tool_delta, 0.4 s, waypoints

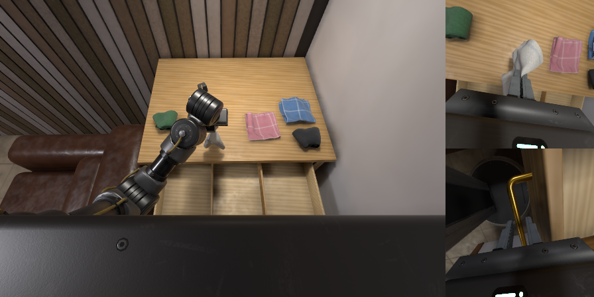R 75 836 -5, -14 99 9, -1 -10 100, 26. L -35 581 411, 5 91 41, 100 -4 -3, 2. Base. Head 0 62. Camera 1577, 0 88 47, 100 0 0

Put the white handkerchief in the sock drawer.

R503498492501505504500 L499502500500503504498 B500500500
